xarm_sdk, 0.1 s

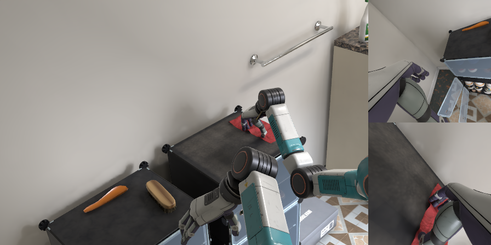R 381 -775 13, -12 -11 -99, 70 -72 0, 69, tips 9 8 121, 21 94 122, 4 89 123, -13 86 120, -28 88 105. L 519 -32 249, 0 0 -100, -100 0 0, 93, tips 15 10 122, 21 -103 119, 4 -105 123, -13 -106 119, -28 -102 98. Camera 446 761 1057, 11 -84 -54, -99 -6 -10
right.set_servo_cartesian([381.0, -775.0, 13.3, -179.7, 9.6, 44.4])
right.set_gripper_position(628)
right.move_thumb(9.0, 7.6, 121.2)
right.move_index(20.5, 94.0, 121.8)
right.move_middle(4.2, 88.6, 122.9)
right.move_ring(-12.6, 86.5, 119.7)
right.move_little(-28.0, 87.8, 104.7)
left.set_servo_cartesian([518.8, -32.0, 248.6, 180.0, 0.0, -90.0])
left.set_gripper_position(850)
left.move_thumb(15.0, 9.7, 122.0)
left.move_index(21.2, -103.4, 119.0)
left.move_middle(4.0, -105.0, 122.9)
left.move_ring(-12.5, -105.6, 119.4)
left.move_little(-28.4, -101.5, 98.4)

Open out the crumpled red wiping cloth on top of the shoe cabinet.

right.set_servo_cartesian([406.1, -749.2, 4.3, -179.5, 9.3, 43.9])
right.set_gripper_position(622)
right.move_thumb(15.4, 7.8, 121.7)
right.move_index(21.3, 94.1, 121.9)
right.move_middle(4.2, 88.9, 122.9)
right.move_ring(-12.6, 86.2, 119.8)
right.move_little(-28.0, 87.8, 104.9)
left.set_servo_cartesian([519.5, -32.9, 248.3, 179.9, 0.0, -90.0])
